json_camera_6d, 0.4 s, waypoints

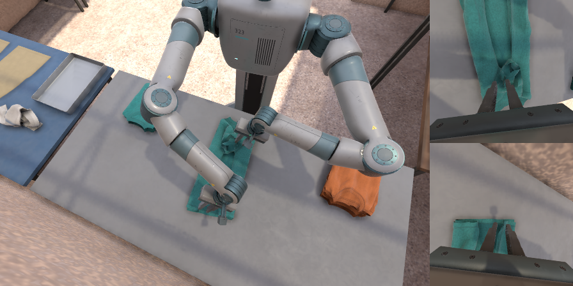R -40 258 888, -37 46 81, -90 -40 -18, 24. L 115 -8 992, -21 28 94, -92 -38 -9, 24. Base. Camera 979, -6 -40 -91
{"right": {"position": [-0.040, 0.258, 0.888], "rotation": [-0.241, 0.793, -0.560, -0.897, -0.403, -0.184], "gripper": 0.024}, "left": {"position": [0.115, -0.008, 0.992], "rotation": [-0.328, 0.883, -0.336, -0.922, -0.377, -0.091], "gripper": 0.024}, "base": [0.000, 0.000, 0.000]}

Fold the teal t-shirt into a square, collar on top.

{"right": {"position": [-0.052, 0.254, 0.882], "rotation": [-0.151, 0.824, -0.547, -0.930, -0.305, -0.203], "gripper": 0.024}, "left": {"position": [0.122, 0.005, 0.975], "rotation": [-0.397, 0.858, -0.327, -0.898, -0.437, -0.055], "gripper": 0.024}, "base": [0.000, 0.000, 0.000]}
